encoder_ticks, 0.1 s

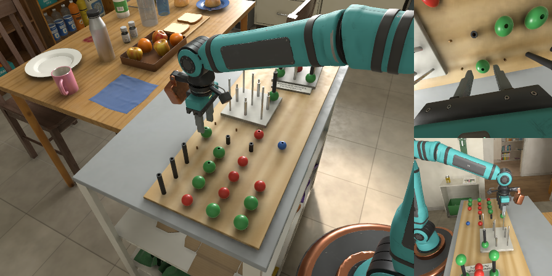R joints 9 4 107 0 68 -9, 669 -100 65, 0 0 -100, 0 100 0, 46. Camera 288 502 689, 39 -61 -69, -88 -47 -7
2155,2095,3270,2049,2827,1942,46

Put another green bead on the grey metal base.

2154,2102,3285,2049,2805,1943,46
